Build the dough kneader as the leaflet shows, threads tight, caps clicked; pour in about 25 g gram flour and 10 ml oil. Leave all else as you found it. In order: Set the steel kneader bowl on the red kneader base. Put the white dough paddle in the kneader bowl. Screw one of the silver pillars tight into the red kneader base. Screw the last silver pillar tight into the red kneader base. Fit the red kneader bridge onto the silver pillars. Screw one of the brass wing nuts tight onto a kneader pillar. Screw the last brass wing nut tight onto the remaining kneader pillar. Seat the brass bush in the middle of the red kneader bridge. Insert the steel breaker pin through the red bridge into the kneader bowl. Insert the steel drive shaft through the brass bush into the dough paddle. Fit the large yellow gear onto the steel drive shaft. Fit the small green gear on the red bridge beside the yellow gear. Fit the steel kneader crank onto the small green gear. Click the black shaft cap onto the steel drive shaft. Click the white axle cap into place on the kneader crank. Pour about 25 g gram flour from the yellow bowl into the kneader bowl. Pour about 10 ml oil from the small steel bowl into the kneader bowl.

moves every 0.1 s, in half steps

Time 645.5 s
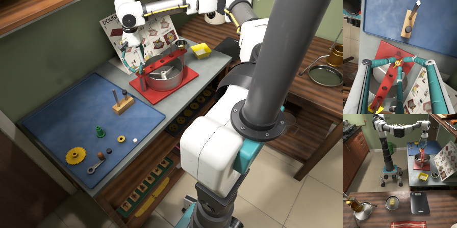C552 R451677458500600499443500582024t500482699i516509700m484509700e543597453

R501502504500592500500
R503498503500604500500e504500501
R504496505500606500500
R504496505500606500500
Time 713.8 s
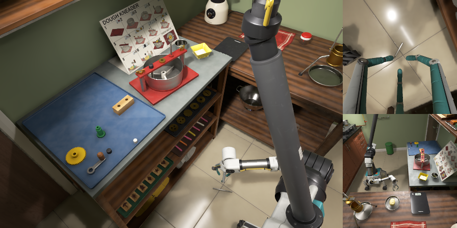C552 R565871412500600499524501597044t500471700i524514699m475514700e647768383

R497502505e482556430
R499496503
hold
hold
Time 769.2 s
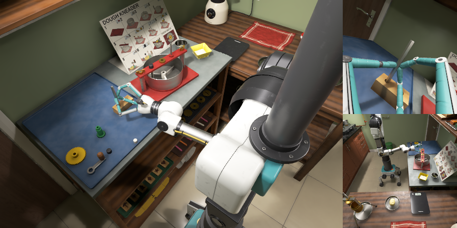C552 R422690432407498537537496593006t500484666i507503667m496503667e564692353

R499496498t500493501i512507500m486508500
R499492498t500492502i514509501m483509501
R499492498m483509502
R497494499t500498500m485507501
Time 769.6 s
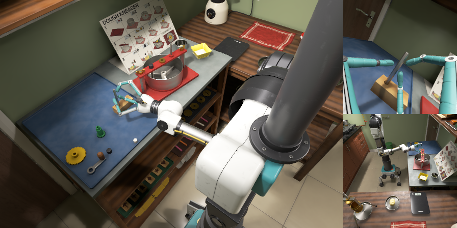C552 R422688432407498538538497593032t500476668i520512668m483511666e563692352

R498492501m487506502
R500490500
R500488500m492503502
R503484497
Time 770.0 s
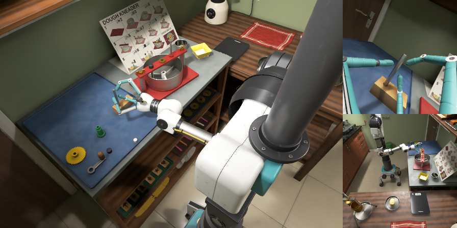C552 R422686432407498537538497593039t500475667i521513668m474515668e563692352

R514478491m497500500
R529468485500500500500m502499500
R540458479498500494500m506497499
R541448479494500487500m506497499e522498478
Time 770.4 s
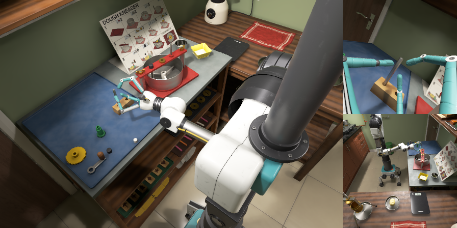C552 R426682430407500537537497593038t500475667i521513668m476513668e566692350

R533446483490500474500e502500485
R522448489484500463500e473502502
R511452494482500457500m501500500e448504523
R503454495479500454500e433502546
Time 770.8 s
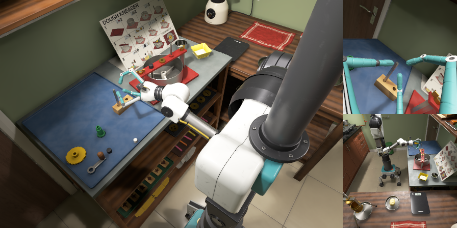C552 R430676429409518536537497593036t500475667i521513668m478512667e563692349

R499458498479500454500e420498567
R496460499479500452500
R494464500481500452500
R493464498481500452500
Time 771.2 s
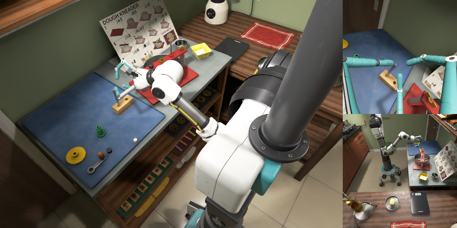C552 R429670429418548532536499593036t500475667i521513668m479512667e549691361

R493464498481500452500
R491464499481498452500
R492466500482496451500
R490470501489490451500
